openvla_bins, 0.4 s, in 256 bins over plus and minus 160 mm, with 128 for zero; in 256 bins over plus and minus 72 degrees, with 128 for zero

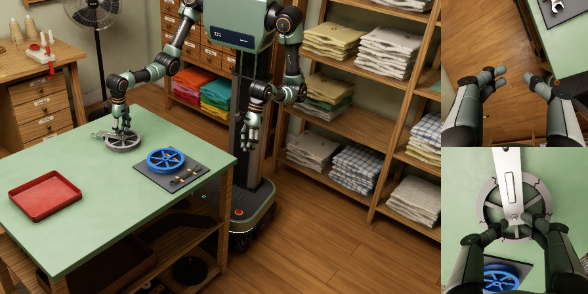R -444 -74 1900, -4 83 56, 36 -51 78, 20, tips 0 -19 146, 12 18 147, -12 18 147. L 102 -2 1710, -23 94 25, -39 -33 86, 27, tips 0 23 145, 12 -22 147, -12 -22 147. Base. Camera 1087, 4 -83 -56

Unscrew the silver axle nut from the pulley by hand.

128 136 133 128 128 128 28 128 128 129 128 128 129 128 128 129 128 128 128 128 128 128 56 128 128 128 128 128 128 128 128 128 128 128 128
